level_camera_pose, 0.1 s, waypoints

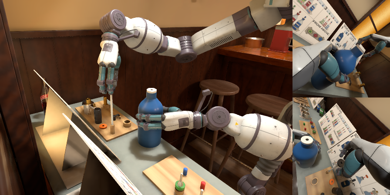R -126 269 704, 0 100 1, -14 1 -99, 50, tips 22 23 153, 30 93 154, 5 93 154. L 28 370 679, -75 17 64, 65 0 76, 88, tips 23 -6 154, 31 -114 155, 7 -114 154. Base. Camera 498, 1 40 91, 100 -3 0
R469567426500600501486501401050t500500500i500500500m500500500 L507593420425517564565500576088t500500500i500500500m500500500 B500500500

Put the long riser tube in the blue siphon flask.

R468568426500600500485500401050t500499500 L507594420425518564565501576073t498463496i499524499m500514499
